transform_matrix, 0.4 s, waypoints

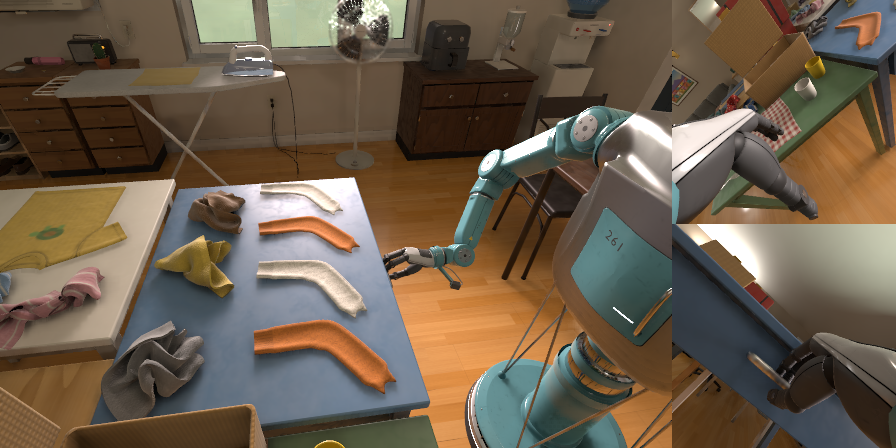R 502 -293 38, 82 0 -57, 57 0 82, 18, tips 15 29 124, 21 63 126, 4 62 125. L 387 414 246, 0 0 -100, -100 0 0, 96, tips 15 12 123, 21 -106 124, 4 -106 125. Base. Camera 756 378 785, -12 -77 -63, -99 15 1
right matrix: -0.001 0.574 0.819 0.502 1.000 -0.002 0.003 -0.293 0.003 0.819 -0.574 0.038; gripper: 0.018; thumb: 0.015 0.029 0.124; index: 0.021 0.063 0.126; middle: 0.004 0.062 0.125
left matrix: -0.001 -1.000 0.000 0.387 -1.000 0.001 0.000 0.414 0.000 0.000 -1.000 0.246; gripper: 0.096; thumb: 0.015 0.012 0.123; index: 0.021 -0.106 0.124; middle: 0.004 -0.106 0.125
base: 0.000 0.000 0.000

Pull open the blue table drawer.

right matrix: -0.001 0.574 0.819 0.502 1.000 -0.002 0.002 -0.293 0.003 0.819 -0.574 0.038; gripper: 0.010; thumb: 0.015 0.035 0.124; index: 0.021 0.060 0.125; middle: 0.004 0.060 0.125
